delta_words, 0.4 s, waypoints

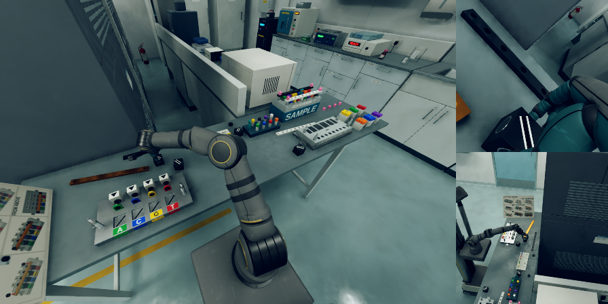R -340 546 491, 0 100 0, -43 0 90, 23, tips 13 14 105, 13 62 105, 6 36 61. Base. Camera 584, 0 72 70, 100 0 0

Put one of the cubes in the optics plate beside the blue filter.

R up 47 near 2 ccw 7 close 15t501518496i502481496m500500496 B500499500
